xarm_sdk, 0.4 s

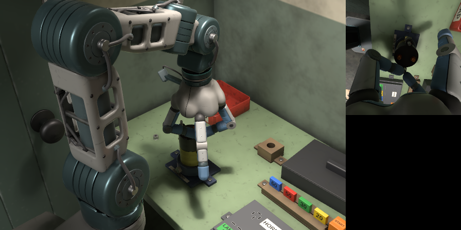R 480 97 104, 0 0 -100, 81 -58 0, 4, tips 0 -11 127, 109 0 149, 0 11 127, -110 0 149. Camera -18 -542 767, 45 67 -59, 80 -60 -7
arm.set_servo_cartesian([479.6, 97.2, 103.6, -179.8, 0.2, 54.5])
arm.set_gripper_position(21)
arm.move_thumb(0.0, -11.4, 126.9)
arm.move_index(109.3, 0.0, 149.2)
arm.move_middle(0.0, 11.5, 126.9)
arm.move_ring(-110.3, 0.0, 148.6)

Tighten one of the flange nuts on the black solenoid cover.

arm.set_servo_cartesian([480.5, 98.0, 102.4, -179.7, 0.1, 38.8])
arm.set_gripper_position(0)
arm.move_thumb(0.0, -4.4, 120.9)
arm.move_index(107.0, 0.0, 151.4)
arm.move_middle(0.0, 0.0, 116.4)
arm.move_ring(-106.1, 0.0, 151.1)
